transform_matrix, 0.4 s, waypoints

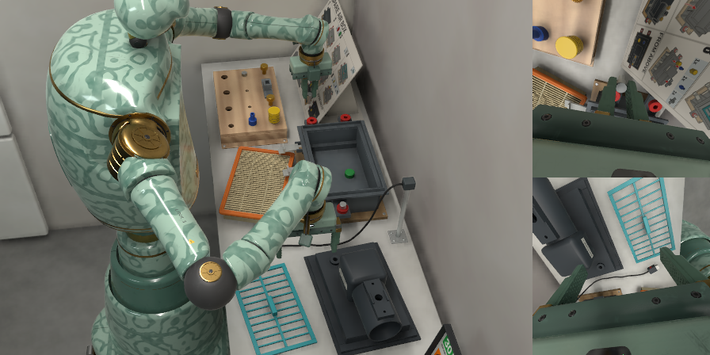R 390 -309 219, 1 0 -100, -100 -5 -1, 110. L 472 310 149, 0 0 -100, 99 14 0, 16. Base. Camera 245 -1229 1397, 4 70 -72, 100 -7 -1
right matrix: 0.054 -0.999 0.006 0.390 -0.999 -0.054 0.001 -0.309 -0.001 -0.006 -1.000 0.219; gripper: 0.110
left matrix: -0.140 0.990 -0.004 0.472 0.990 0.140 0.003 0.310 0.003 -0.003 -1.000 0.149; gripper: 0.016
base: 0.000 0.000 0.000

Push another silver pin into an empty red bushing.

right matrix: 0.054 -0.999 0.006 0.390 -0.999 -0.054 0.002 -0.309 -0.002 -0.006 -1.000 0.219
left matrix: -0.070 0.998 0.004 0.552 0.998 0.070 0.004 0.263 0.004 0.004 -1.000 0.157; gripper: 0.000
